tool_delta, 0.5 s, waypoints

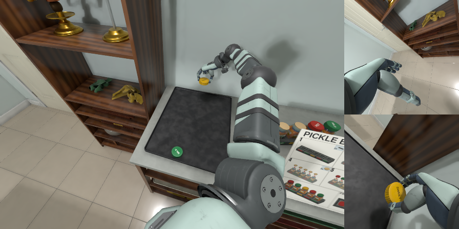R 190 447 659, -1 100 0, -89 -1 45, 49, tips 12 8 104, 20 70 105, 5 69 105, -8 36 47. L -379 320 30, 0 100 0, 62 0 -78, 81, tips 13 10 103, 18 -89 104, 3 -89 105, -11 -90 102. Base. Head -39 49. Camera 641, 0 75 66, 100 0 0

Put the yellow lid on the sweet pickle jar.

R499498501500500500485t501518497i499491500m500490498r500500500 L502501499500500500500 B371457390
